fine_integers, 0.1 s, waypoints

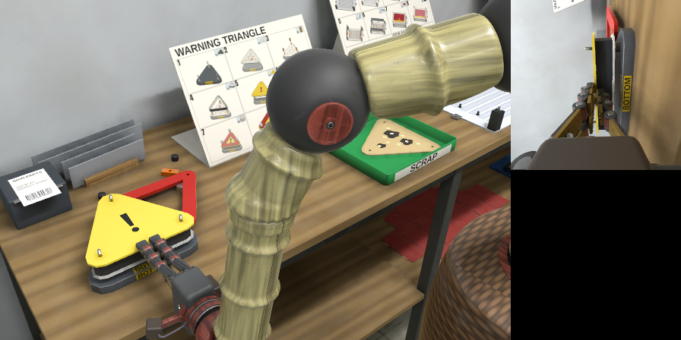R 547 415 65, 100 -2 2, 2 0 -100, 5. Base. Camera -140 688 709, 67 -50 -55, -60 -80 -1
54725,41463,6460,-11862,12065,-12307,526,0,0,0

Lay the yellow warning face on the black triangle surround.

54013,41513,6707,-12296,12494,-12029,1218,-10,29,1
